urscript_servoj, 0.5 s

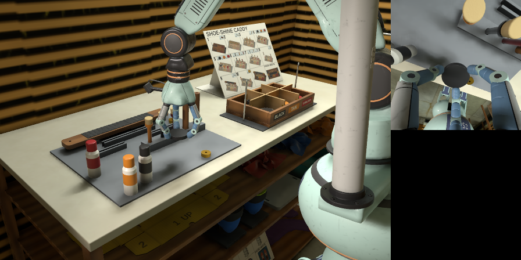R joints -23 24 115 -5 33 122, 390 175 98, 0 1 -100, -9 -100 -1, 52, tips 0 -34 146, 29 17 146, -30 17 146. Torso joints 271. Base. Camera -281 782 527, 64 -64 -43, -70 -71 2
servoj([-0.4014, 0.4165, 2.0070, -0.0901, 0.5832, 2.1341])
rq_move(161)
set_thumb([0.000, -0.034, 0.146])
set_index([0.029, 0.017, 0.146])
set_middle([-0.030, 0.017, 0.146])
set_torso([0.271])
set_base([0.000, 0.000, 0.0000])

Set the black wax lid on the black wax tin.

servoj([-0.1350, 0.3022, 2.2214, -0.0405, 0.4812, 1.8709])
rq_move(188)
set_thumb([0.000, -0.030, 0.145])
set_index([0.022, 0.013, 0.144])
set_middle([-0.023, 0.013, 0.144])
set_base([0.000, 0.000, 0.0005])
